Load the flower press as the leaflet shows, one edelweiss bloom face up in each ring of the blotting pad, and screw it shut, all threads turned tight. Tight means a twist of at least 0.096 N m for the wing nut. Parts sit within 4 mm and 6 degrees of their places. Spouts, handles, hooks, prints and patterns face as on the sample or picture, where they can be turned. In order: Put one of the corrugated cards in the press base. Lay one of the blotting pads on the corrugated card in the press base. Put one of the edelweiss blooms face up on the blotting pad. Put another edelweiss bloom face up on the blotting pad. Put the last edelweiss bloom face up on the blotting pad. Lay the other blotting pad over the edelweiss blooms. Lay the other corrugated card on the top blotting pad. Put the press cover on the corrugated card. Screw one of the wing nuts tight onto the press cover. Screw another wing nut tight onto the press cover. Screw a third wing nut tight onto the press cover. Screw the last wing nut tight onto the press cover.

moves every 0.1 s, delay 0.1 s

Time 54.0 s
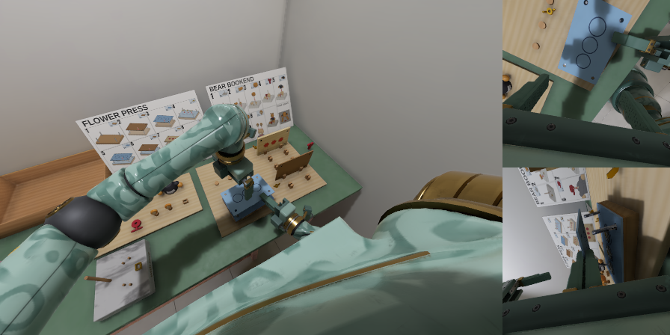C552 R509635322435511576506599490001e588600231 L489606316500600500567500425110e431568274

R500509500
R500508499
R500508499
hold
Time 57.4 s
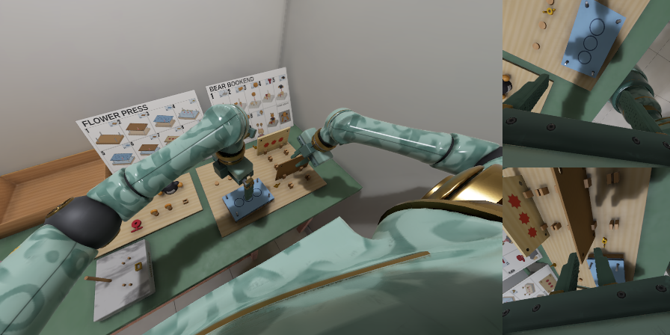C552 R543617351470594516545528415024e617560298 L489606316500600500567500425110e432568274

R525496530481503488500e472513531
R520503524485502490500e474513525
R512509515491501494500e480513515
R506508507496500497500e489508507
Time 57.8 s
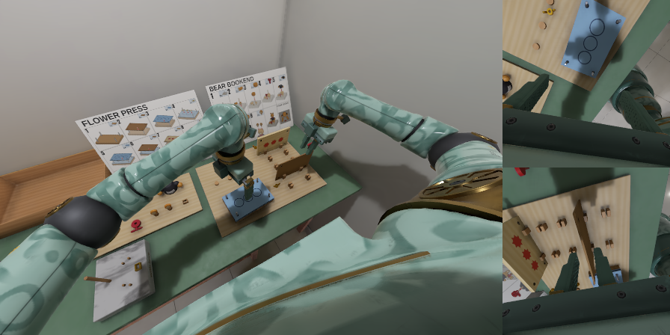C552 R552618362484599494545502410024e606565308 L489606316500600500567500425110e432568274

hold
hold
hold
R498509500
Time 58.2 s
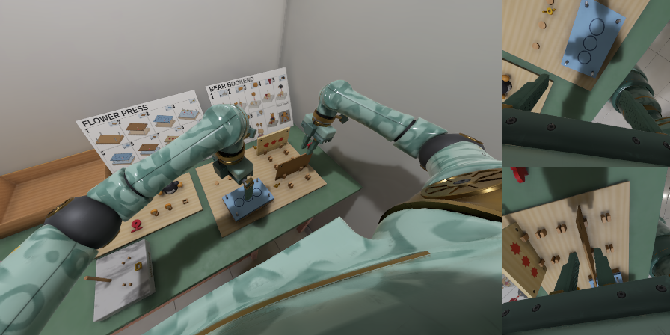C552 R553619362485599493545501411024e605566309 L489606316500600500567500425110e431568274

R497519501
R497520500
R499516500
R500511499
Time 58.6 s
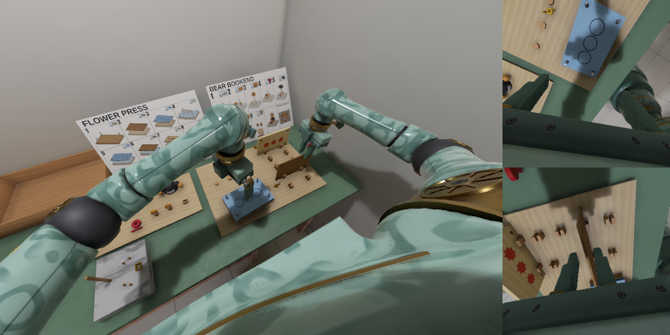C552 R552627363485599493545501411024e603570308 L489606316500600500567500425110e431568274

R500506499
hold
hold
R500499500500500500476
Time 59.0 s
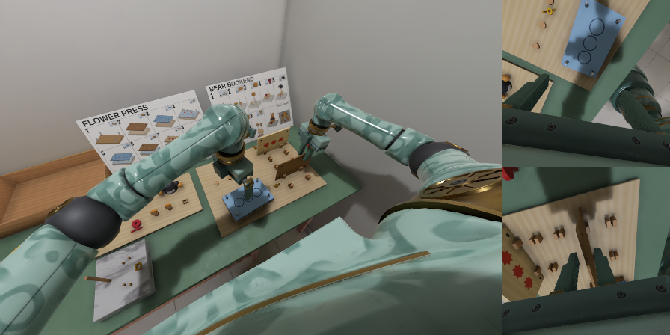C552 R552629362485599494545501411024e603571308 L489606316500600500567500425110e431568274

hold
hold
hold
hold
R500497500
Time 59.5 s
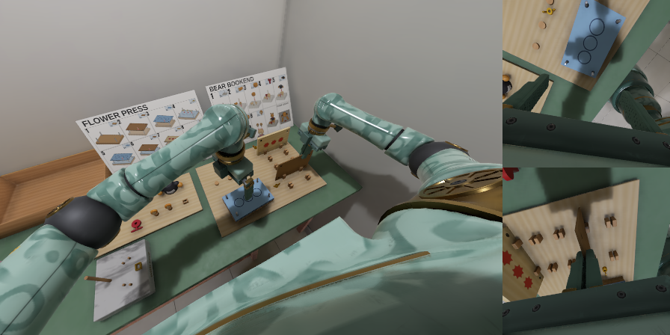C552 R552628362485599493545501411002e603571308 L489606316500600500567500425110e431568274

R500495500
hold
hold
hold
R500488500
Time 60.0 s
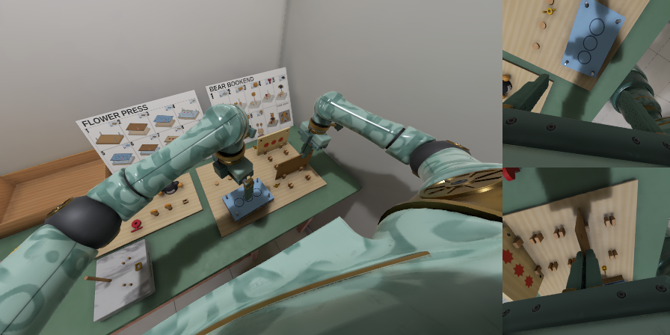C552 R552627362485599493545500411002e603570308 L489606316500600500567500425110e431568274

R499475499501501500500
R493469493506500503500
R486470486513499507500
R481479480517497510500e528481477
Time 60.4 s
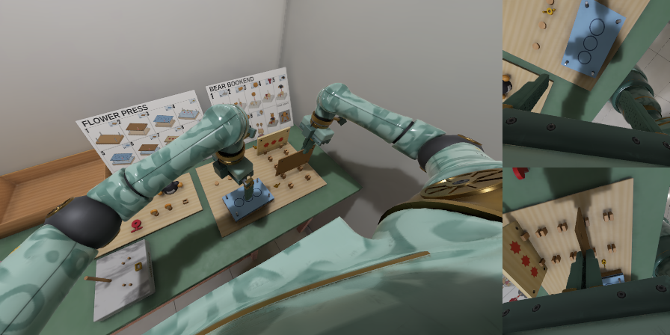C552 R550617361483598500545508411002e610563306 L489606316500600500567500425110e432568274

R478489478519496512500e527481474
R476496477520496513500e523485473
R475500477520496513500e517503469
R475503476520497513500
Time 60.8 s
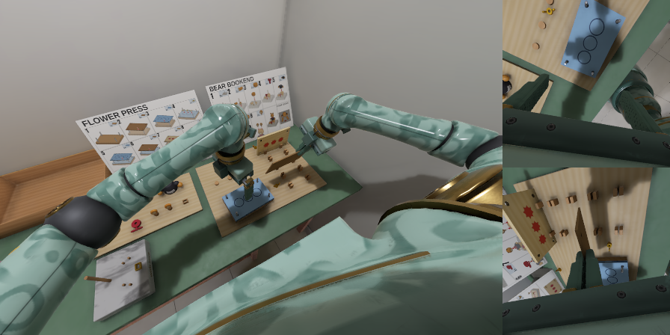C552 R540613351466590526545540420002e619559294 L489606316500600500567500425110e431568274

R476506476520498513500
R477508477520499513500
R476509477520499512500
R475511477521500512500
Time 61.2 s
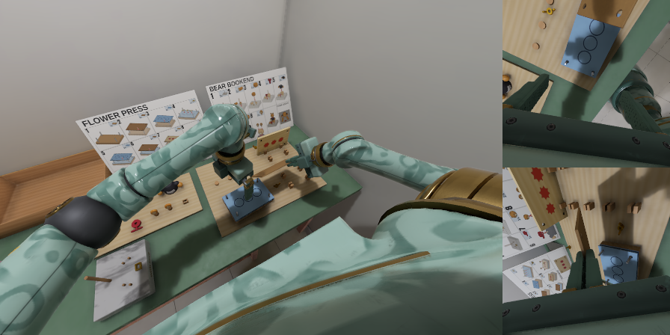C552 R530615341449570550536570438002e617580270 L489606316500600500567500425110e431568274

R474513477521500513500
R474515477521500512500
R473517477521500512500
R473520477520500512500
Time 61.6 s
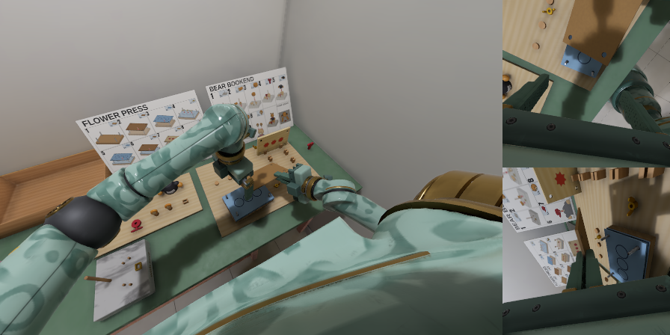C552 R519621332439541568521591464002e602595242 L489606316500600500567500425110e431568274

R474523477520500511500
R481522482515500509500
R489519488509500506500
R495511494
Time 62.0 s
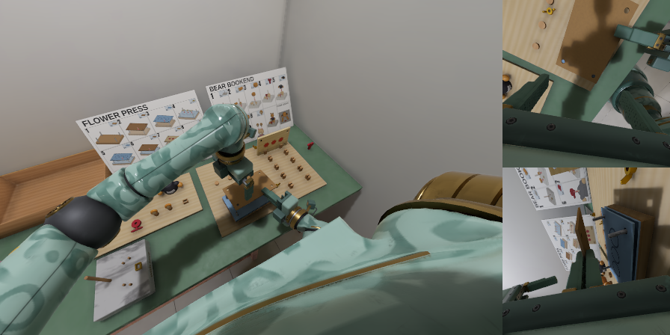C552 R509631323436513575507599489002e587600229 L489606316500600500567500425110e432568274

R499503498501500501500
R500500500
hold
hold
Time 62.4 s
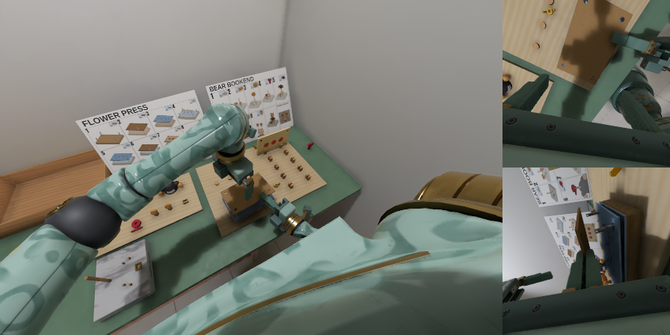C552 R508633322436510576505599491002e586600228 L489606316500600500567500425110e431568274

hold
hold
R501499501
hold
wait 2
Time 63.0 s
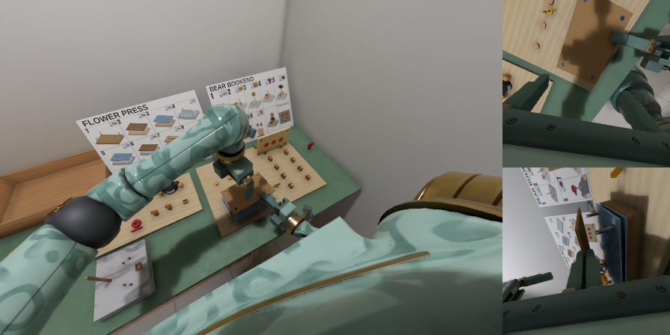C552 R509633323435511576505599491002e586600228 L489606316500600500567500425110e431568274

R500503498
R500507496499499500500
R500508497
R500508499
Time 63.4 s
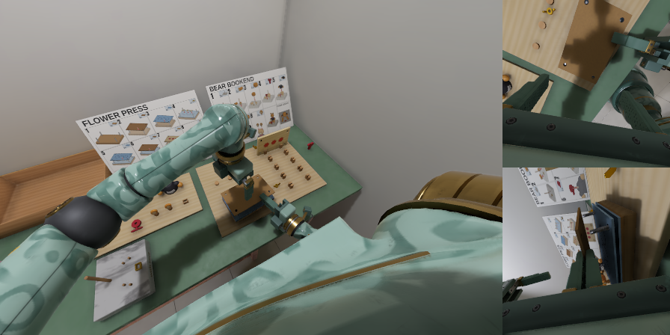C552 R509635322435511575505599490002e586600229 L489606316500600500567500425110e431568274

R500507500
R499506500
hold
R500501499
